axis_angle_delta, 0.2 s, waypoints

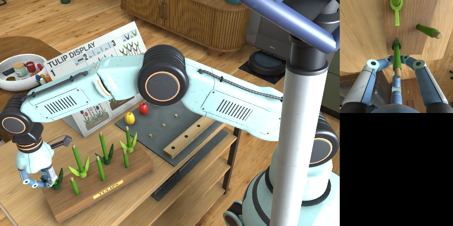R 478 449 107, 1 6 -100, -73 68 4, 3, tips 0 -10 147, 9 5 147, -7 4 146. Base. Camera -118 590 833, 48 -55 -68, -76 -65 0

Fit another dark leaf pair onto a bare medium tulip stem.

position: 0.0 0.0 -0.7; gripper: 0.0; thumb: 0.0 0.2 -0.1; index: -0.2 -0.2 -0.1; middle: 0.1 0.0 0.0
base: 0.0 0.0 0.0
